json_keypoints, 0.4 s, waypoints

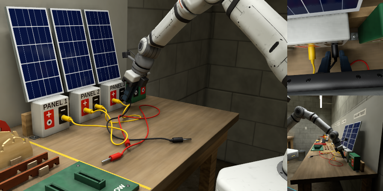R 752 193 52, 35 24 -90, 55 -84 -1, 20. Camera -331 595 375, 88 -39 -26, -39 -92 3
{"arm": {"points": [709.6, 164.1, 160.6, 741.1, 209.4, 52.2, 763.0, 176.1, 52.0]}}

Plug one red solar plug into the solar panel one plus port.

{"arm": {"points": [709.5, 164.3, 162.2, 737.1, 214.1, 53.5, 765.2, 170.8, 53.0]}}
